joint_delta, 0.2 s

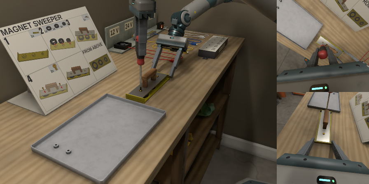R joints 93 52 -109 115 -75 33 -29, 569 -105 22, 13 69 -71, 98 -19 0, 75. L joints 123 20 -116 95 120 -76 97, 602 75 177, 0 1 -100, 55 -83 0, 32. Torso joints 628. Camera 338 875 473, 28 -83 -48, -95 -32 0

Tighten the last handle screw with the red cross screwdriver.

R500500501500502500498490 L459515559498461457162468
